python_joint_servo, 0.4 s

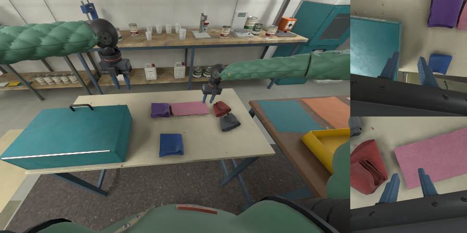R joints 100 52 -117 107 -87 66 -127, 739 -277 80, 0 9 -100, 2 100 9, 39. L joints 104 52 -96 122 99 -89 62, 641 193 292, 0 0 -100, -11 -99 0, 39. Torso joints 687. Base. Head -5 48. Camera 135 -7 626, 66 -6 -75, -9 -100 0
right.servo_j([1.740, 0.913, -2.040, 1.870, -1.513, 1.146, -2.209])
right.gripper.move(0.039)
left.servo_j([1.810, 0.908, -1.678, 2.121, 1.736, -1.561, 1.090])
left.gripper.move(0.039)
torso.move(0.687)
base.move(0.000, 0.000, 0.000)
head.move(-0.086, 0.838)

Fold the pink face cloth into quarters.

right.servo_j([1.713, 0.908, -2.058, 1.849, -1.513, 1.094, -2.243])
left.servo_j([1.817, 0.908, -1.691, 2.124, 1.736, -1.552, 1.091])
torso.move(0.688)
